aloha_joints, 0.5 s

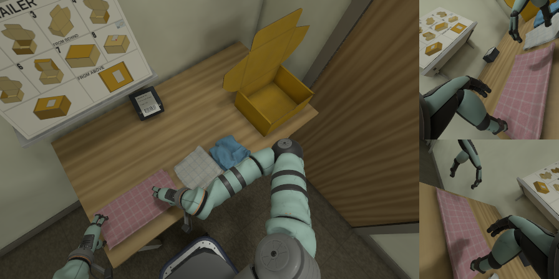R joints 50 62 -72 138 33 -72 90, 382 -111 111, 17 9 -98, 85 50 19, 61, tips 13 2 105, 18 76 106, 3 77 106. L joints 87 61 -110 132 21 -59 116, 414 107 111, 17 -10 -98, -84 51 -20, 61, tips 12 -2 104, 18 -76 105, 3 -76 105. Torso joints 266. Base. Camera 196 -133 897, 32 -28 -91, -60 -80 3
[1.511, 1.063, -1.926, 2.300, 0.375, -1.036, 2.027, 0.76, 0.012, -0.002, 0.104, 0.018, -0.076, 0.105, 0.003, -0.076, 0.105, 0.870, 1.088, -1.257, 2.408, 0.582, -1.263, 1.566, 0.76, 0.013, 0.002, 0.105, 0.018, 0.076, 0.106, 0.003, 0.077, 0.106, 0.266, 0.000, 0.000, 0.000]

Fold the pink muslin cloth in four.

[1.662, 1.003, -2.010, 2.119, 0.368, -0.580, 1.715, 0.76, 0.012, -0.002, 0.104, 0.018, -0.077, 0.105, 0.003, -0.076, 0.105, 1.029, 1.103, -1.341, 2.317, 0.742, -0.960, 1.207, 0.76, 0.013, 0.002, 0.105, 0.018, 0.076, 0.105, 0.003, 0.077, 0.106, 0.266, 0.000, 0.000, 0.000]
